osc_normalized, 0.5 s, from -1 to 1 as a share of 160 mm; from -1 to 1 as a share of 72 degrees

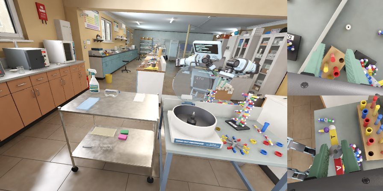R 397 119 358, -34 59 -73, 86 50 0, 23. L 625 186 308, 18 -18 -97, -68 -73 1, 36. Base. Camera 1896 136 618, -79 -47 -40, -54 84 6

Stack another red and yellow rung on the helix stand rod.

[0.083, 0.065, -0.054, 0.000, 0.000, 0.000, 1.00, 0.000, 0.000, 0.000, 0.000, 0.000, 0.000, 0.35, 0.000, 0.000, 0.000]
